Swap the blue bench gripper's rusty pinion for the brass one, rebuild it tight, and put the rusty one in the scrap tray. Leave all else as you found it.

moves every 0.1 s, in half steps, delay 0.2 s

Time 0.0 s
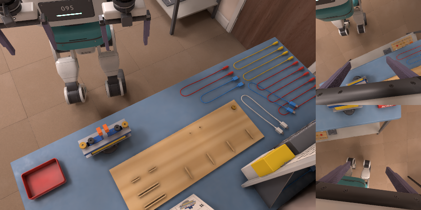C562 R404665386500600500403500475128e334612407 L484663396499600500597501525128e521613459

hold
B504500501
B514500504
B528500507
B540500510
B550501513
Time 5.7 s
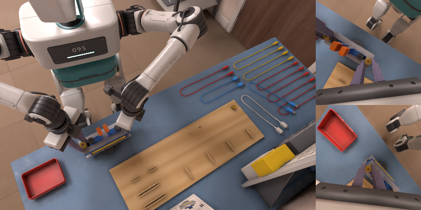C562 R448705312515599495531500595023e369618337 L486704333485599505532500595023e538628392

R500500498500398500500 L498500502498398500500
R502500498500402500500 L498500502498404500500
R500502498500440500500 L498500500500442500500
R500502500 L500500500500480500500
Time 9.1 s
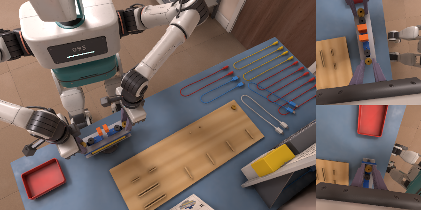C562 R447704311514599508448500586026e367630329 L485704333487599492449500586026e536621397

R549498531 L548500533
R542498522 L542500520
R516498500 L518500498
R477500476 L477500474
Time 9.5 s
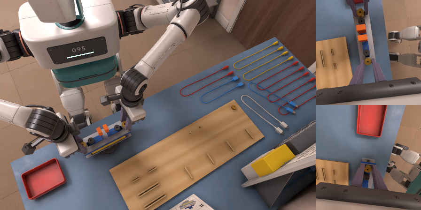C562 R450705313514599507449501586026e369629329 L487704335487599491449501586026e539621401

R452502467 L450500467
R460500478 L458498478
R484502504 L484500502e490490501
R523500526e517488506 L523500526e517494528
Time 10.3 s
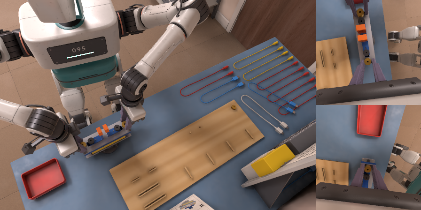C562 R450704313514599507449501586026e369628329 L487704335487599491449501586026e539621401

R452502467 L452500469
R458500478 L458500478
R482500500 L484500502
R523500526 L523500524
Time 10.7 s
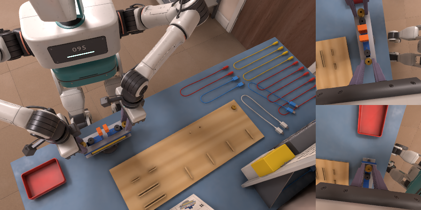C562 R447704311514599508448500586026e367630328 L485704333487599493449500586026e536621397

R550498533 L550498533
R542500522 L542500520
R516500498 L516498496
R477500474e486504499 L477500474e475494474
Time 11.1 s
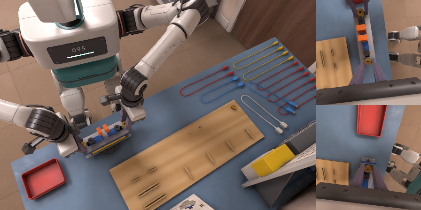C562 R450704313514599508449501586026e369629329 L488704335487599492449500586026e539622401

R452502467e462504502 L452502467e458490460
R463500472 L463500472
R485500488 L486500485
R500500498
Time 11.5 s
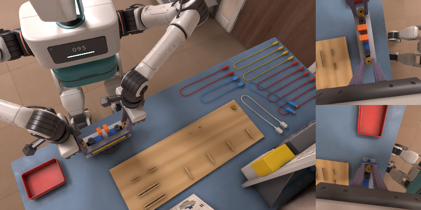C562 R447704310514599508448500586026e367630329 L485704333487599493449500586026e536621397

hold
R500500500
R495500507 L498500502
R497500514 L499500512
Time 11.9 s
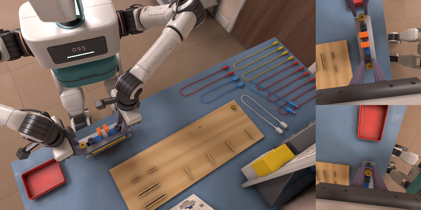C562 R445704309514599508448500586026e366630329 L483704331487599492449500586026e534621396

R523500526 L523498526
R548498531 L548498533
R542498522 L542500520
R516500500 L518500498
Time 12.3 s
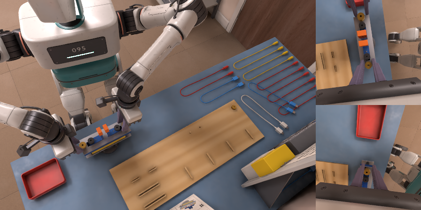C562 R446704311514599508449501586026e366629329 L484704333487599492449501586026e537621399

R477502474 L477500474
R452502467 L451500469e460490460
R458500478 L458500478e469488475
R482500502 L484500502e492492499
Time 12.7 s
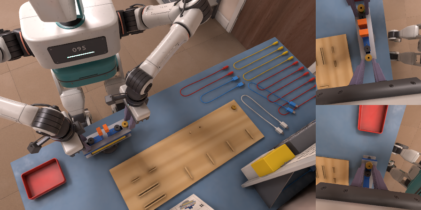C562 R450704312513599508448500586026e369630328 L488704335487599492449500586026e539622400

R523500526 L523500526e521500526
R549498531 L550498533e539506542
R542498522 L542500522e527508529
R516500500 L516500498
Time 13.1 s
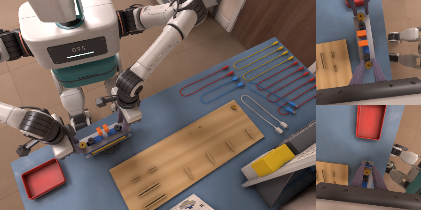C562 R446704311514599508449501586026e366630329 L484704333487599491449501586026e537621399

R477502474e486502499 L477498474
R452500467 L450500467
R460500480 L458500478
R482500502 L484500502
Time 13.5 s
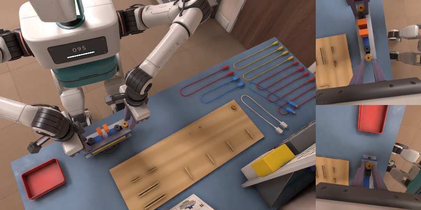C562 R450704312513599509448499586026e370629329 L488704335487599493449500586026e538621400

R523498526 L523500526
R550498533 L549498531
R542500522 L542500522
R516500498 L516500498
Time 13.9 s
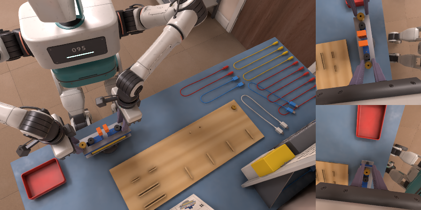C562 R446704311514599508449501586026e366629329 L484704333487599491449501586026e537621399

R477500476 L477500474
R452500467 L450500467e460490460
R458502480 L458500478e467488475
R484502502 L484500502
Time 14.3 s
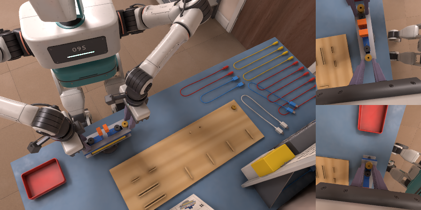C562 R450704312513599508448500586026e369630328 L488704335487599492449500586027e539622400

R523498526e517488506 L523500526
R550498533e543484504 L550498533
R542498522 L540500518
R516498498 L514500495
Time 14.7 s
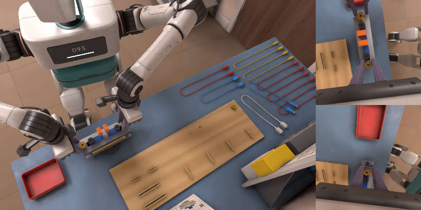C562 R446704311514599508449501586026e366629329 L485704334487599492449501586026e536621399

R477500476 L477500474
R452502467 L450500467
R458500478 L460500480
R484500504 L486500503
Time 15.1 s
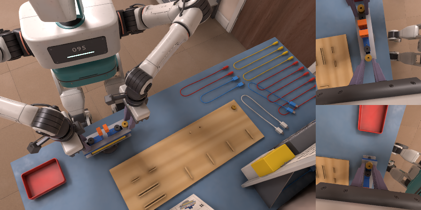C562 R450704312513599508448500586026e370629329 L488703334486599492449500586027e538621400

R523500526 L523500526
R549498531 L548500531
R540500520 L540500518e523504530
R516500498e520496500 L518498496
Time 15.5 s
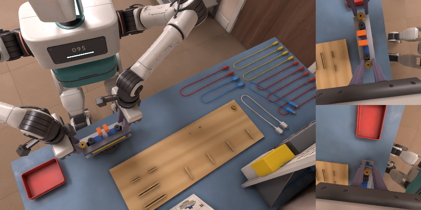C562 R447704311514599508449501586026e366630329 L485703334487599492449501586026e537621399

R488502485 L488500485
R474500487 L472502487
R479500490 L479500492
R492500499500500500491 L494500497500500500491
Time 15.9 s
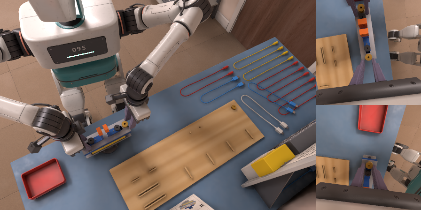C562 R451704313513599508448500586026e370629329 L489703335487599492449500586026e539621401

R500500502 L500500500
hold
hold
hold
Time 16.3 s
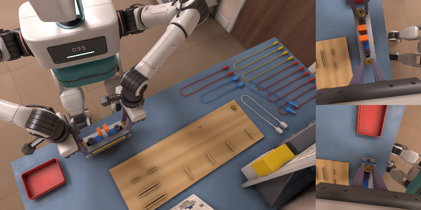C562 R448704312514599508448500586026e368629329 L486703334487599492449500586023e537621399

L500500500500500500493
R500500500500500500494 L500500500500500500504
R500496500 L500496500
R500492500 L500492500
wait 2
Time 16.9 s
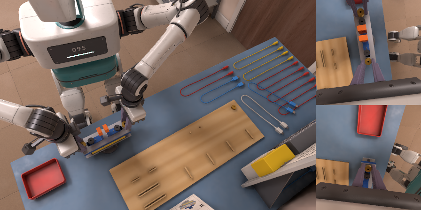C562 R448703312514599508448500586022e368629329 L486703334487599492449500586023e537621399

hold
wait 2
R498482498 L502484500
R491470495 L506470501
R474478487 L521476504
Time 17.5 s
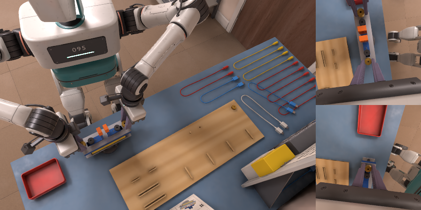C562 R448703312514599508448500586022e368629329 L486702334487599492449500586023e537621399

R461500478 L537494504
R461522478 L547506505
R470538483 L549514507
R485562490e491520491 L535530506e517512512
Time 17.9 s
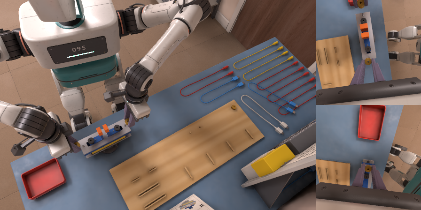C562 R443699309514599508448500586022e364629330 L491698335487599492449500586023e540621403

R496584496e501524488 L518550502e512516499
R500590498e504528483 L508570499e521538486
R500582500e504530483 L502586500
R500560500e503522488 L500582500e516538478
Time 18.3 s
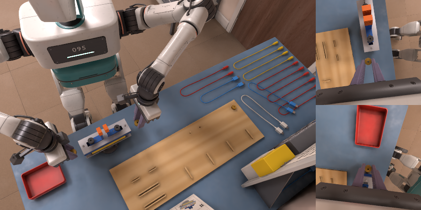C562 R439712306513599508448500586022e361634327 L498705336487599492449500586023e544625405

R500536500e503512494 L498566500e518542482
R500518500 L500546500e513534489
R500508500 L500528500
L500514500
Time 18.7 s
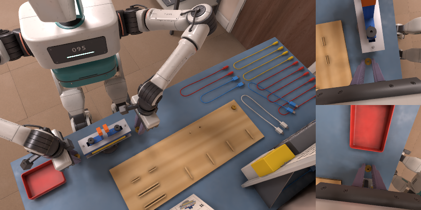C562 R439726306514599508448500586022e362639325 L499722336487599492449500586023e548634400

R500502500500500500510 L500508500
hold
hold
hold
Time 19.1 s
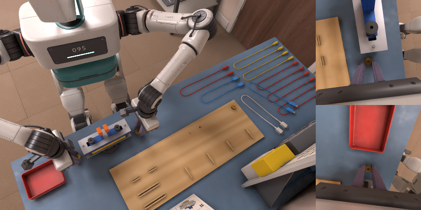C562 R439727306514599508448500586022e362639325 L499727336487599492449500586023e549637399

L500500500500500500510
L500500500500500500509
hold
hold
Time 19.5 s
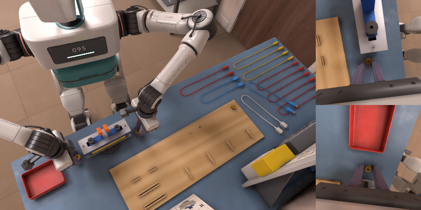C562 R439727306514599508448500586032e362639324 L499727336487599492449500586023e549637399

hold
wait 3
R500472500 L500464500
R498444500 L500426500
R496430498500498500500 L500402500
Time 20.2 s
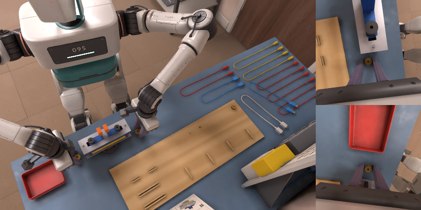C562 R439727306514599508448500586032e362639324 L499727336487599492449500586032e549637399

R494430497500492502500 L498394498500500500505e486462520
R481438490498478504500 L485404494502500498500e474458505
R468448483497466506500 L469424489504500496516e464464484
R457462474493454507500 L448452479505500493500e448468461
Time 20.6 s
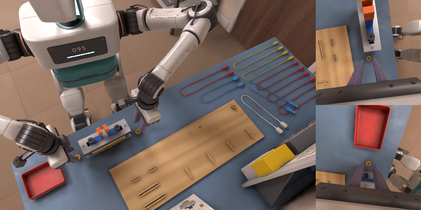C562 R439713306513599508446500584032e360635327 L498707335487599492449500586032e548630404

R451470469491444507500 L426476469505500491516e429470441
R444472466491440509500 L407488461507500487500e408476427
R444472466489438507500 L397492458507500487508e393484423
R453478471490448505500 L412494465505500489500e405494440
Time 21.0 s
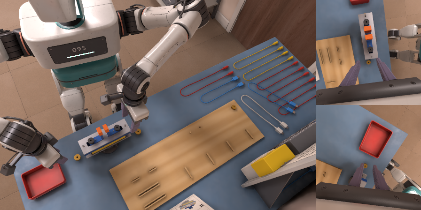C562 R430704301506600506421501561032e358633328 L487695331491599495449500586064e536622396

R468484481492464505500 L437496474503500494500e429500459
R485492490496482502500 L468500487502500498500
L492500497
hold
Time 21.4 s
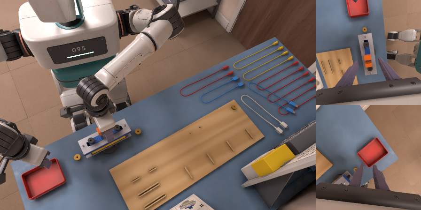C562 R419699294501600501404500527032e353634330 L468693323500600500449500586072e515621382

hold
hold
hold
L500524498500500500497
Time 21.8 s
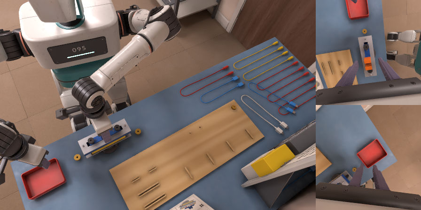C562 R419698294500600500403500524032e353634330 L467693323500600500449500586072e514621381

L502546498500500500496
L502548500
L500538500
L500532500
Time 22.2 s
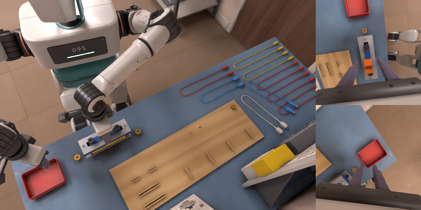C562 R419698294500600500403500525032e353634330 L467700323500600500449500586068e515622380

L502526500
L500516500
L500508500
L500504500
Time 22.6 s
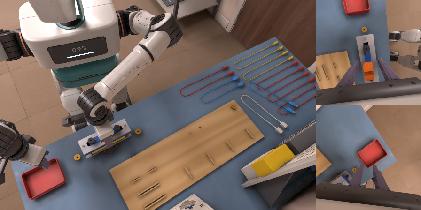C562 R419698294500600500403500525032e353634330 L468706323500600500449500586068e516625378

L500502500500500500477
hold
hold
hold
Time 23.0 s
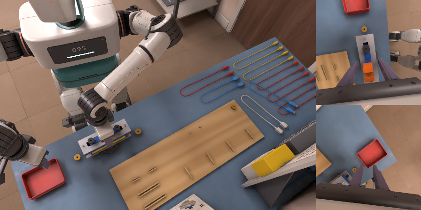C562 R419698294500600500403500525032e353634330 L468707323500600500449500586068e516625378

hold
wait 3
L500480498
L500460500
L500448500
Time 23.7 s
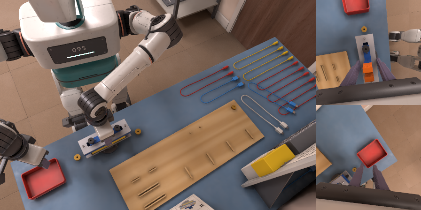C562 R419698294500600500403500525032e353634330 L467707323500600500449500586057e516625378

L504448502
L515454512e506478523
L531466527
L551482545
